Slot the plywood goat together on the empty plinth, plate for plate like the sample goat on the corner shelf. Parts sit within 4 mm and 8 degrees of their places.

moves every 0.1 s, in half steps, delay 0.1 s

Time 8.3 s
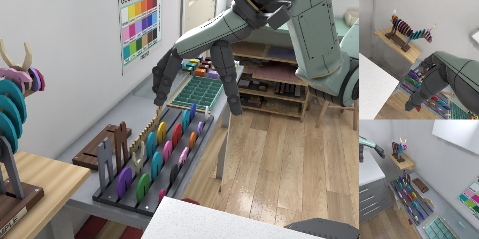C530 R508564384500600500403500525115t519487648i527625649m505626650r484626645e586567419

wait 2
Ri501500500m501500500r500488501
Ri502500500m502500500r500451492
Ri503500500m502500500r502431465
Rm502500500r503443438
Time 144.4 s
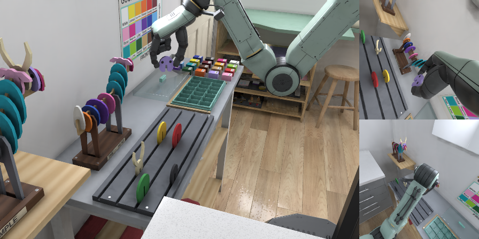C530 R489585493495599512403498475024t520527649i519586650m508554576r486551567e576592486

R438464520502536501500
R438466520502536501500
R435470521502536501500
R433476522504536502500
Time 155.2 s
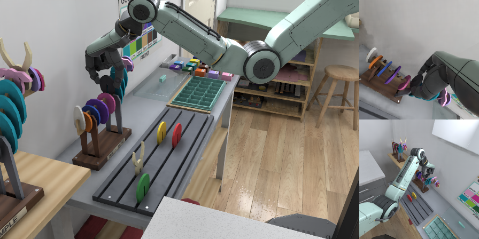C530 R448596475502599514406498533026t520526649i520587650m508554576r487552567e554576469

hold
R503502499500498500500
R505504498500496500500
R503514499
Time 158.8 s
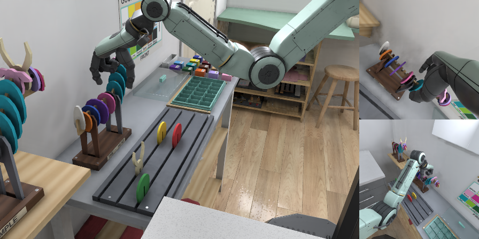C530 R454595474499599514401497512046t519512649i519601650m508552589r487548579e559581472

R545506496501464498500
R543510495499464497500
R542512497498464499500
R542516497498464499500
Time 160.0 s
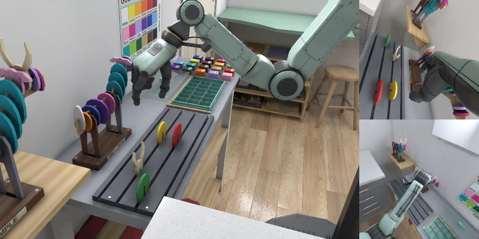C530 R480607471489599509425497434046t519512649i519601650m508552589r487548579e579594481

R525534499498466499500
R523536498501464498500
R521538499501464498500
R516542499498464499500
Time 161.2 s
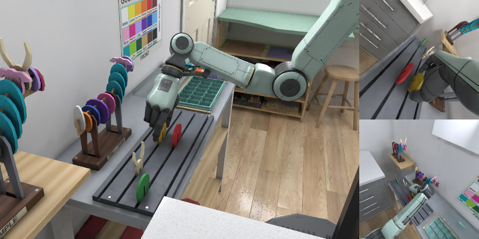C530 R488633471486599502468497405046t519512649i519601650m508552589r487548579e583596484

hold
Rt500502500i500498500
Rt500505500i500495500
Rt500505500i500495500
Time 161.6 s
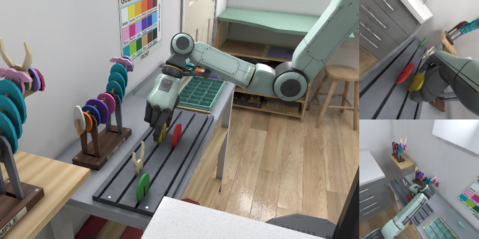C530 R489633471486599502468497405045t519512649i519600650m508552589r487548579e584596484

Rt500505500i500495500
Rt500501500i500499500
Rt501504500i501495500m500500499r500501499
Rt500509499i501491499m500500496r500500497
Rt500510499i501490499r500500496
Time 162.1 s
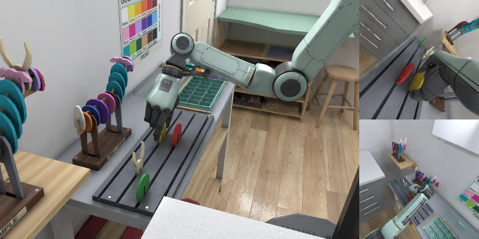C530 R489633471486599502468497405039t520515649i520596650m508552588r487549579e584596484

R498496499t500511499i501489499m500500496
R498476499500502500500m500500496r500500497
R498452499500508500500t501511499m500500496r500500497
R496442498501520498500m500500496r500500497
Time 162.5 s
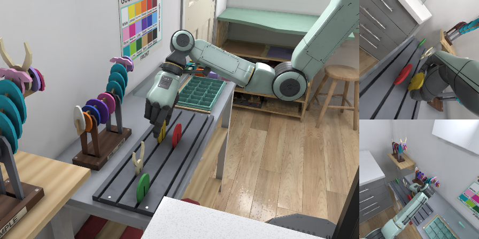C530 R488631471486599502467497406038t519516649i520595650m508552583r487548575e583596484

R491442495501530498500m500500496r500501497
R486444493500536500500
R481446493500538500500m500501497r500501497
R477446493500536500500
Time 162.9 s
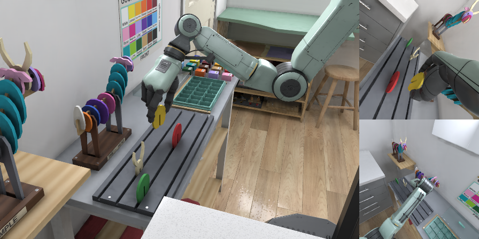C530 R486618470487599505448498415038t520516649i520595650m508552578r487549571e583596483

R473446491500536500500
R470450489500536500500m500501499r500502499
R466452487500536500500
R464456486500538500500
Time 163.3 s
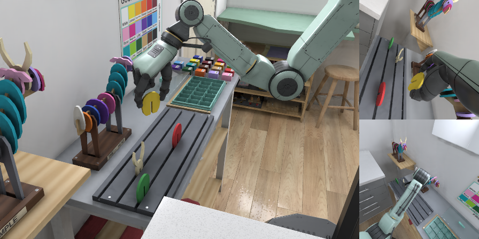C530 R480605468490599509423498436039t520516649i520595650m508554576r487551568e579594481

R462456487501538503500
R460458486501536503500
R458460485502536501500
R455462483502536501500
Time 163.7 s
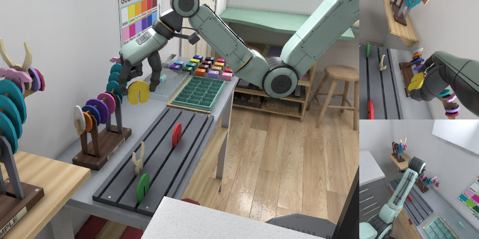C530 R472596465492599511410498457039t520516649i520595650m508554576r487551568e571590476

R453466483500536500500
R453468483500536500500
R453470483502536501500
R450474483502536501500
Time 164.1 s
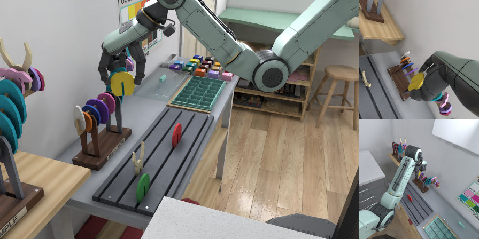C530 R460588461497599513401498488039t520516649i520595650m508554576r487551568e562583470

R448478482502536501500
R447482482502536501500
R447490482501536503500
R450514483501532503500
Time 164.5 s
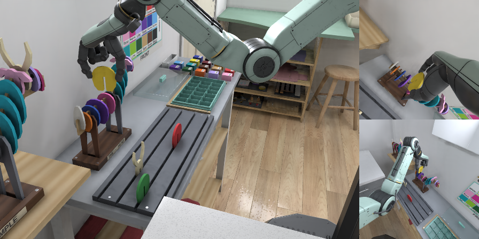C530 R450583458501599514401499514039t520516649i520595650m508554576r487551568e552573463

R458538485502526501500
R475550492500514500500
R492550498
R501534503
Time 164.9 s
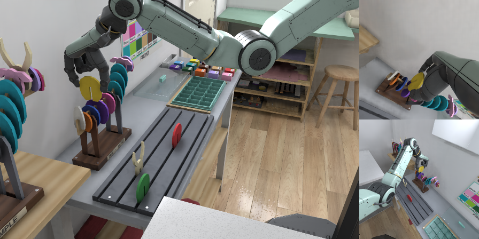C530 R441591455503599513406499533039t520516649i520595650m508554576r487551568e547566459

hold
hold
hold
R501502498502500501500
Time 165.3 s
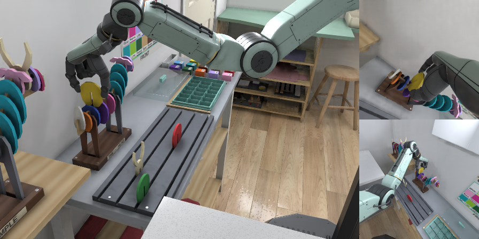C530 R441594455503599513405498533039t520516649i520595650m508554576r487551568e548568459

R504506497504498502500
R504514497
R503522499
R500524500
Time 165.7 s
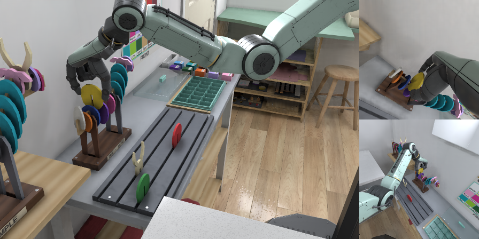C530 R442596455502599515405497532039t520516649i520595650m508554576r487551568e549569459

R499526502
R499526502
R500526500
R500526500
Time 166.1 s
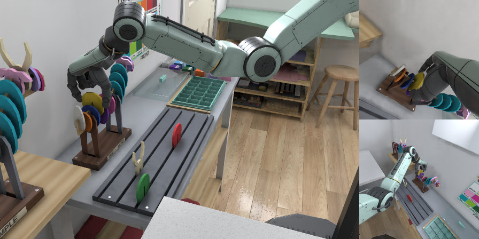C530 R442602455502599515405497532039t520516649i520595650m508554576r487551568e551571459

R500526500
R502524501
R500522500
R500512500
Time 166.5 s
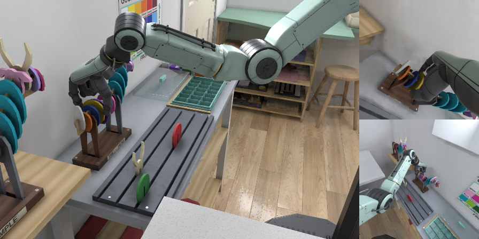C530 R442607455502599515405497532039t520516649i520595650m508554576r487551568e552572459

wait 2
R500500500
Rt500508499i500492499r500500499
Rt500503500i500497500r500500499
Rt500499500i500501500r500500501
Rr500500501
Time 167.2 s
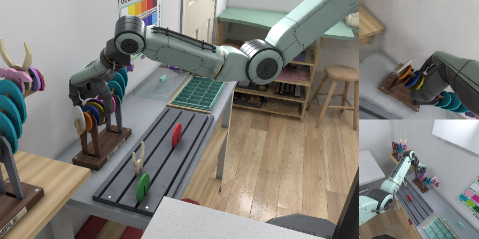C530 R442609455502599515405497532040t520516649i519595650m508554576r487551567e552573460

Rt500499500i500501500
Rt500499500
Rt500497500i500503500
Rt500497500
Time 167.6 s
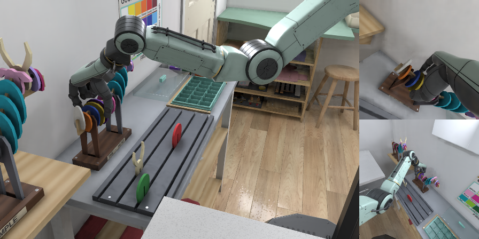C530 R442609455502599515405497532042t520514649i519597650m508554576r487551568e552573460

Rt500498500m500499503r500499502
Ri500501500m500499507r500498506
R500496500m500500507r500499506
R500476500m500500507r500499507
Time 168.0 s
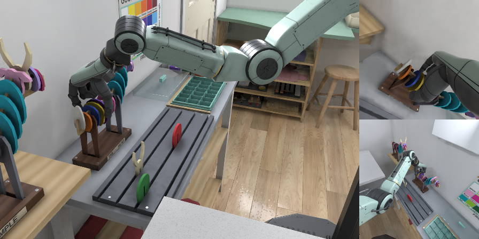C530 R442608455502599515405497532046t520512649i519600650m508553579r487550571e552573460

R503452499m500500506r500499505
R511436488500490500500m499499505r500499504
R520434474500480500500
R530454464500472500500
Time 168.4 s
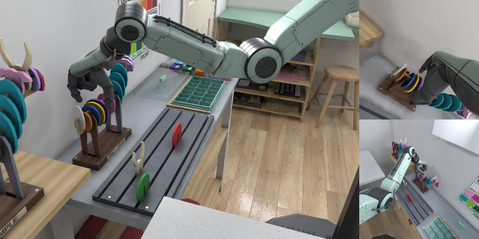C530 R443599454501599515404497529046t520511649i519600650m508553588r487549578e551572459

R536476456501466498500m500500501
R540490453501464498500
R540494453499464497500
R541500451499462497500
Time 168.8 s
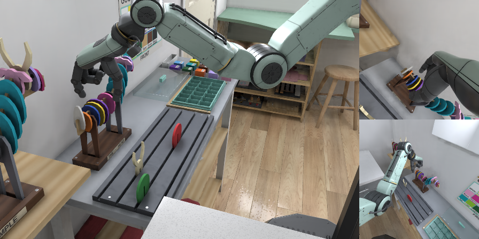C530 R450592444497599515400496505045t520511649i519600650m508552589r487549579e556576458

R539504450498462499500
R541508451498464499500
R540510453499464497500
R540516453499462497500
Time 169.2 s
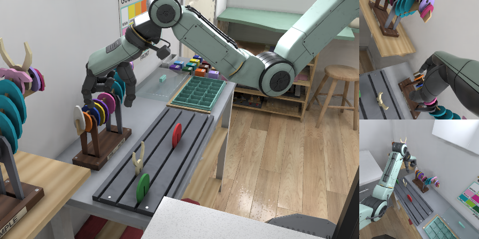C530 R459592434493599514403496476045t520511649i519600650m508552590r487549579e561581458

R537520454498462499500
R536524456498464499500
R535524457499464497500
R535530457501462498500
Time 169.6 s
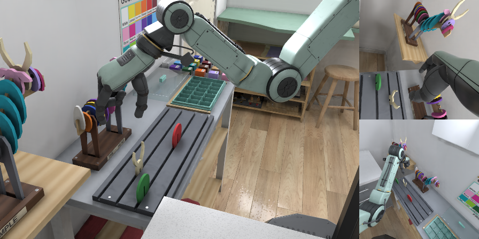C530 R466595424490599512412497452045t520511649i519600650m508552590r487549579e566585458

R534536459500462500500
R532542465498464499500
R527544469498464499500
R523548473499464497500
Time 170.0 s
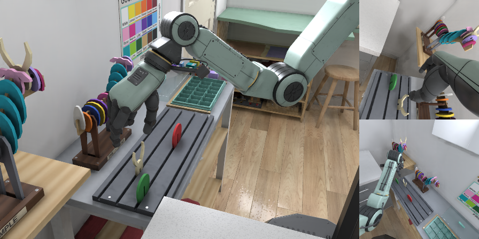C530 R474604414487599509432498427045t520511649i519600650m508552590r487549579e571588458

R519552476499464497500
R515556483498464499500
R513560488498466499500
R508568493498474499500
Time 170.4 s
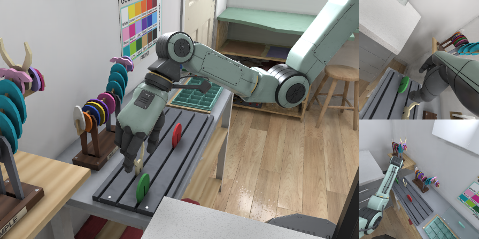C530 R479615408486599505455498411045t520511649i519600650m508552590r487549579e572589459

R504574497498484499500
R501562498
R500544500
R502522501
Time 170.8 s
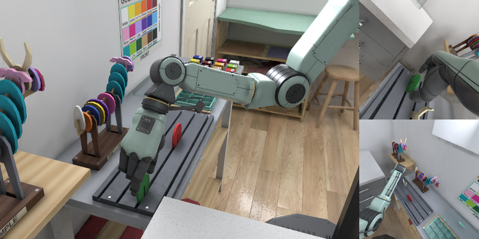C530 R480630407487599502468498405045t520511649i519600650m508552590r487549579e573590461

hold
hold
hold
Rt500502500i500498500
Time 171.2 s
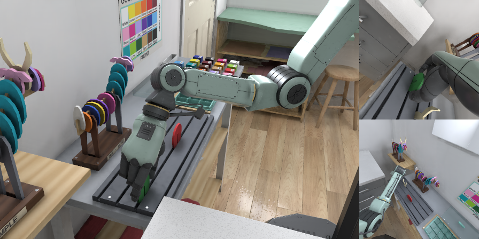C530 R480633407486599502468498405045t520511649i519600650m508552590r487549579e574590461

Rt500505500i500495500
Ri500495500
Rt499505500i500495500
Rt500501500i501498500
Rt500505500i501495500m500500498r500500499
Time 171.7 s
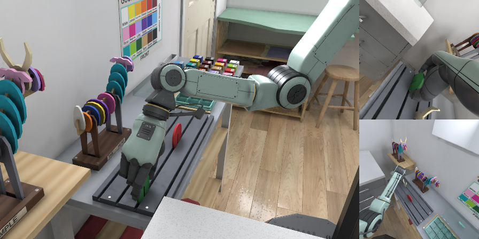C530 R480633407486599502468498405040t519515649i519596650m508552590r487549579e574590461

Rt501509499i501491499m500500496r500500496
Rt501510499i501490499
R500496500t501511499i501489499m500500496r500500496
R500476500m501500496r500500497
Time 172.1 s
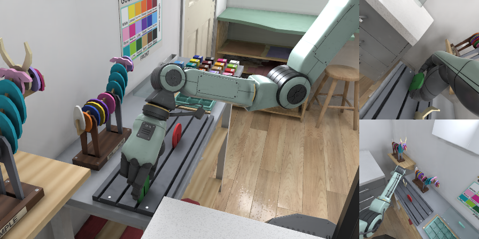C530 R480633407486599502468498405039t520516649i520595650m508552586r487549576e574590461

R499452502500504500500m501500496r500500497
R495436506500518500500m500500496r500501497
R492430512500530500500
R491430518500534500500m500500496r500501497
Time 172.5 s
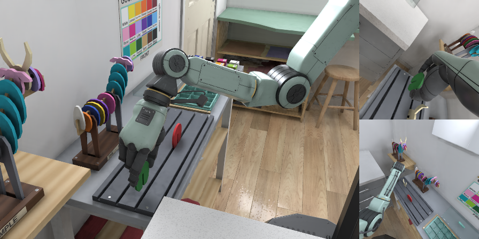C530 R479622408486599503459497409039t520516649i520595650m508552580r487549572e574590460

R486434522500536500500
R481438528501536498500m500501497r500501497
R477440536503536499500
R475444541502536501500
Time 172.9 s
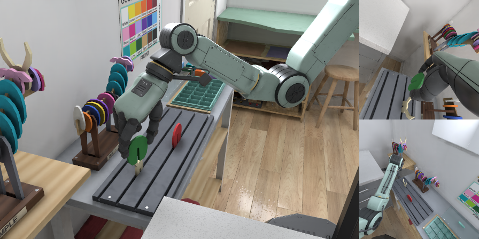C530 R476607414488599507435497424039t520516649i520595650m508553577r487551568e572589460

R474448543500534500500
R474452547500534500500
R470456550502536501500
R469460552503536499500
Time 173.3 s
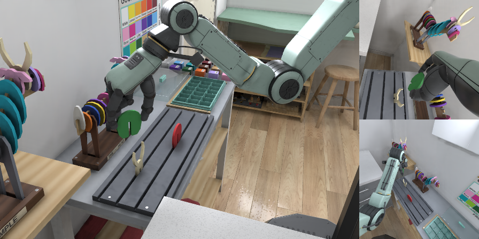C530 R471597423490599509419497441039t520516649i520595650m508553576r487551568e568586460

R468464553503536499500
R467468555502536501500
R466472557502536501500
R465474559500536500500
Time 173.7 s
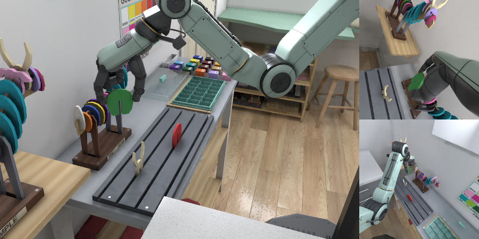C530 R464589435493599512406498467039t520516649i520595650m508553576r487551568e562582460

R465478560500534500500
R464486562502534501500
R464490562502536501500
R465498560502536501500
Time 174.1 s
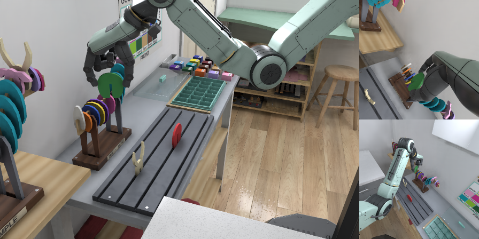C530 R456584449497599513400498494039t520516649i520595650m508553576r487551568e556577462

R465506560502536501500
R466520557502534501500
R470532550502532501500
R481542533502522501500
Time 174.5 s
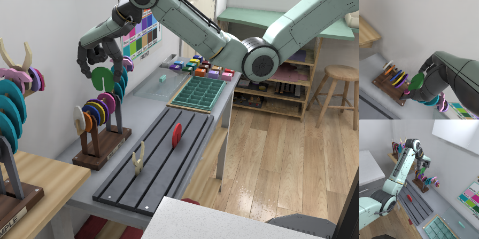C530 R447587464502599514403498525039t520516649i520595650m508553576r487551568e551573464

R490542515501512503500
R498526504
hold
R501502498
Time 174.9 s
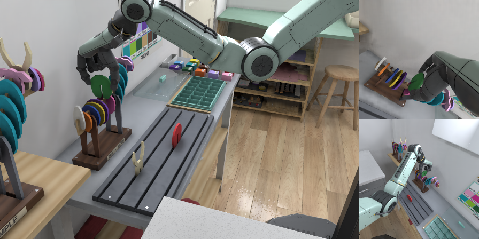C530 R445593467502599514406498533039t520516649i520595650m508553576r487551568e551573465

hold
hold
hold
hold
R501504498t502511499m500501499r500501500
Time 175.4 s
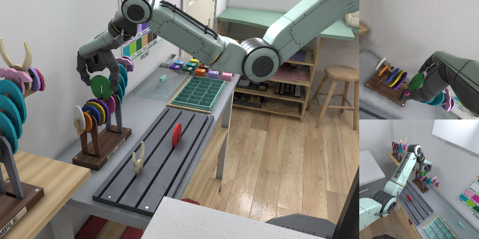C530 R445594467502599514405497533039t520516649i520595650m508553576r487551568e552573465

R501514498
R502522501
R502526501
R500526500
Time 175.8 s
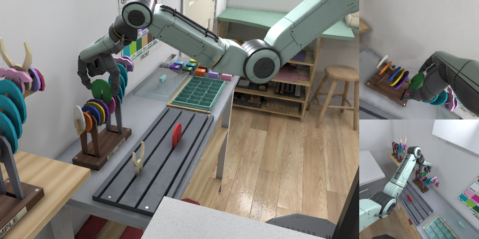C530 R446597467502599514405497532039t521516649i520595650m508554575r487552568e553574465

R500524500
R500524500
R500526500
R500526500
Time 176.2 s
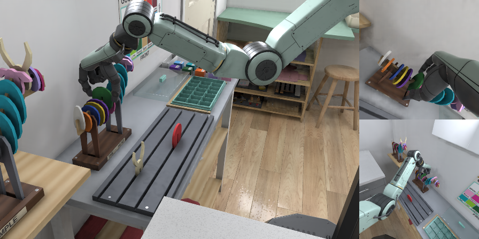C530 R446602467502599514405497533039t521516649i520595650m508554575r487552568e554576465

R500524500
R500522500
R500514500
hold
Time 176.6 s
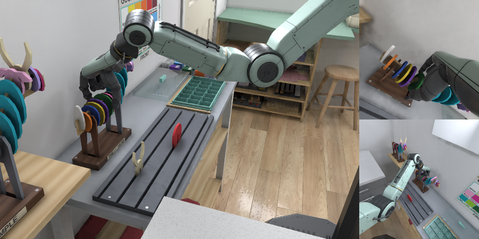C530 R446608467502599514405498533039t521516649i520595650m508554575r487552568e556577466

hold
Rt499508499i500492499
Rt500503500i500497500
Rt500499500i500501500
hold
Rt500499500i500501500
hold
Rt500497500i500503500
Rt500494500i501506500m500499504r500499503
Rt499495500i500506500m500498508r500499506
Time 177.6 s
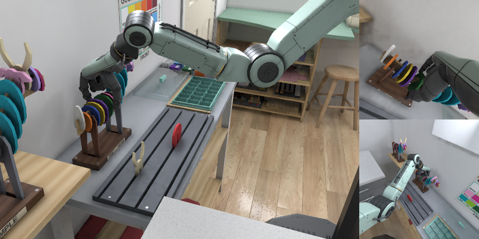C530 R446609467502599514405497532043t521513649i519597650m508554575r487552568e556577466

Rt499498500m500498509r500499506
Rm500499508r500499506
Rm500500506r500498505
R500496500r500498505
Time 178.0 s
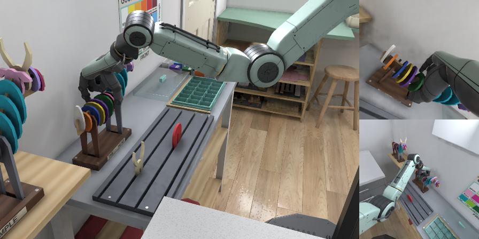C530 R446609467502599514405497532049t520509649i519603650m508552586r487550576e556577466

R500474500m500501502
R502452501500498500500
R515440501500490500500m500500501
R530440499500480500500
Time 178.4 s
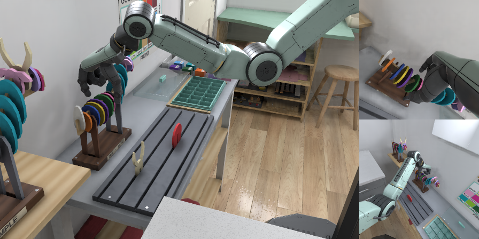C530 R446601467501599514405497531050t520509649i519603650m508553589r487548579e555576466

R541460499500472500500
R551484501501466498500
R553500502499464497500
R554504501499462497500
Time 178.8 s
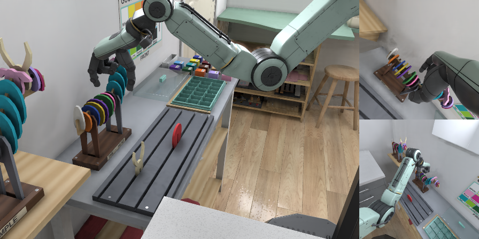C530 R456594467498599514400496508049t520509649i519603650m508552590r487548580e560581468

R554508501501462498500
R555512501499464497500
R555514501499464497500
R553516502498464499500
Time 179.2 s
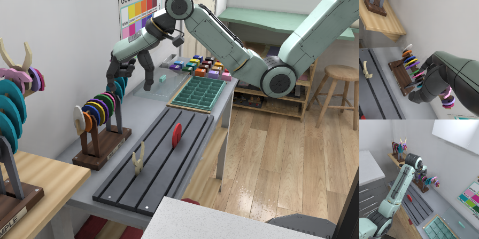C530 R468596467494599514402497480049t520509649i519603650m508552590r487548580e568588473

R551520501498462499500
R551522501499462497500
R549522500499464497500
R549524500499464497500
